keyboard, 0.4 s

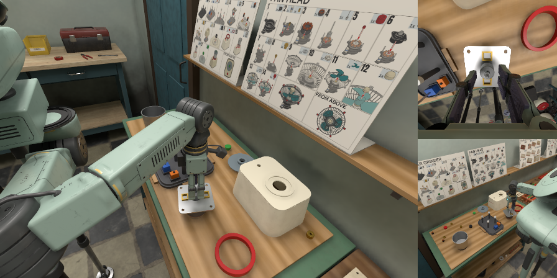R -26 481 424, 0 100 0, 17 0 -99, 44. Base. Camera 615, 2 58 81, 100 -3 0

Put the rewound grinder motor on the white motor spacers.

> f16
